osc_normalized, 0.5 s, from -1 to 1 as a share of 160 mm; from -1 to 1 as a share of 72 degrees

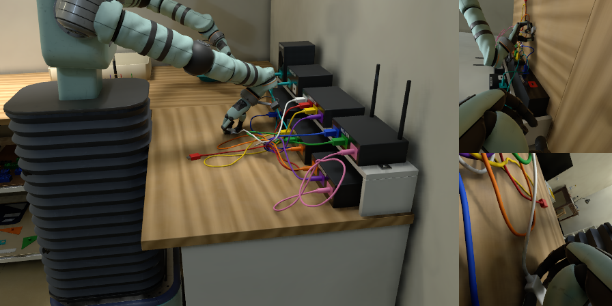R 428 -50 -1, -22 19 -96, -84 -54 9, 10, tips 13 22 89, 15 53 92, 5 36 63. L 508 347 118, 61 5 -79, -9 100 0, 8, tips 14 -25 90, 15 -54 92, 6 -37 62. Base. Camera 258 -1318 531, 12 90 -43, 99 -14 -2

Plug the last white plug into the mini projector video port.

[-0.001, -0.001, 0.005, 0.000, 0.000, 0.000, 1.00, 0.020, 0.151, -0.083, 0.031, -0.129, -0.104, 0.000, 0.000, -0.021, 0.000, 0.000, 0.000, 0.000, 0.000, 0.000, 0.82, 0.000, 0.000, 0.000, 0.000, 0.000, 0.000, 0.000, 0.000, 0.000, 0.000, 0.000, 0.000]
